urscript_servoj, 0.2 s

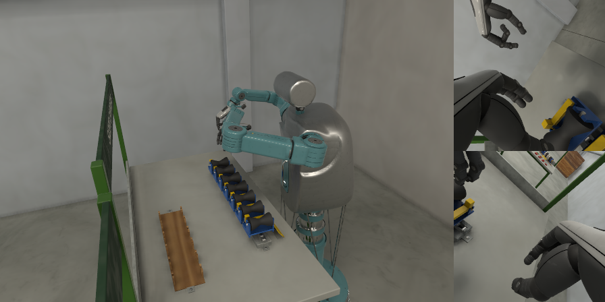R joints 140 93 -117 120 87 -67 13, 438 -401 192, 0 0 -100, 97 26 0, 15, tips 15 26 124, 15 68 126, 6 43 74. L joints 108 -4 -89 92 68 -64 27, 438 -176 188, 28 10 -95, -31 95 0, 70, tips 15 -5 125, 21 -90 126, 4 -90 125. Torso joints 277. Base. Camera 345 1341 849, 4 -91 -42, -100 -2 -5
servoj([2.4348, 1.6278, -2.0372, 2.0917, 1.5193, -1.1708, 0.2332]) # right
rq_move(216) # right
set_thumb([0.015, 0.026, 0.124]) # right
set_index([0.015, 0.068, 0.126]) # right
set_middle([0.006, 0.043, 0.074]) # right
servoj([1.8863, -0.0755, -1.5523, 1.6114, 1.1831, -1.1113, 0.4678]) # left
rq_move(68) # left
set_thumb([0.015, -0.005, 0.125]) # left
set_index([0.021, -0.090, 0.126]) # left
set_middle([0.004, -0.090, 0.125]) # left
set_torso([0.277])
set_base([0.000, 0.000, 0.0000])

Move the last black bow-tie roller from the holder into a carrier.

servoj([2.4337, 1.6279, -2.0383, 2.0919, 1.5182, -1.1694, 0.2334]) # right
rq_move(215) # right
set_thumb([0.015, 0.025, 0.124]) # right
set_middle([0.006, 0.044, 0.073]) # right
servoj([1.9568, -0.0973, -1.5101, 1.6156, 1.2478, -1.1535, 0.4851]) # left
rq_move(17) # left
set_thumb([0.015, 0.006, 0.125]) # left
set_index([0.021, -0.099, 0.126]) # left
set_middle([0.004, -0.099, 0.126]) # left
set_base([0.000, 0.000, 0.0001])
